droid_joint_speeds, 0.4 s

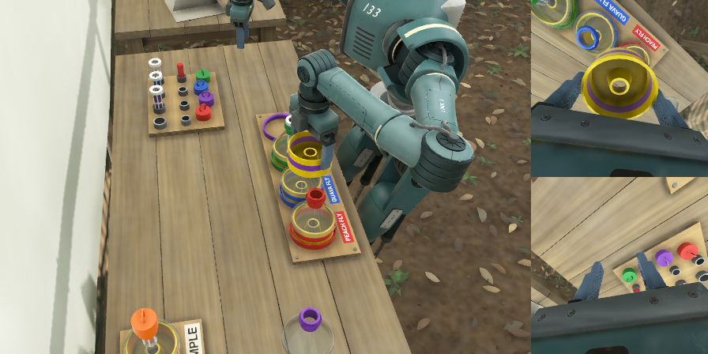R joints 107 74 -112 124 -90 83 -111, 365 -311 180, 1 -1 -100, 34 94 0, 53. L joints 106 75 -95 139 -79 94 -94, 294 265 243, 0 0 -100, -39 92 0, 99. Torso joints 446. Base. Camera 541 1125 1053, -12 -69 -71, -99 17 0

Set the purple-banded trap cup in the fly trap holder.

[0.01, 0.00, 0.01, 0.00, 0.01, 0.01, 0.00, 0.52, -0.01, -0.98, 0.08, -0.16, 0.12, -0.18, 0.84, 0.13, -0.004, 0.000, 0.000, 0.000]
